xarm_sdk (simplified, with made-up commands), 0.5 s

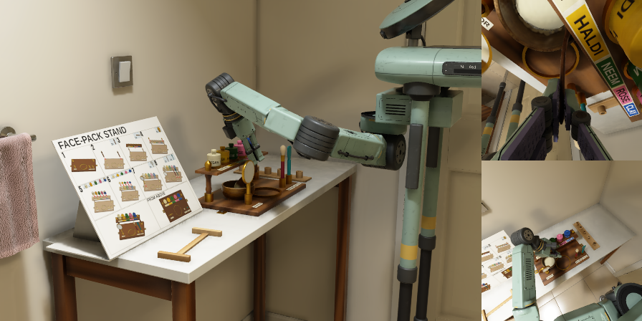R 579 127 930, -23 -42 -88, 81 -59 7, 4. Base. Camera -208 1742 1324, 45 -87 -22, -89 -46 0
arm.set_servo_cartesian([578.9, 126.6, 930.3, 175.7, 28.4, 51.9])
arm.set_gripper_position(26)
base.move(0.0, 0.0, 0.0)

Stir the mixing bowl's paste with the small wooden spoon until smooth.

arm.set_servo_cartesian([586.0, 132.5, 926.3, 175.1, 23.7, 52.1])
arm.set_gripper_position(2)
base.move(-0.1, 0.2, 0.0)
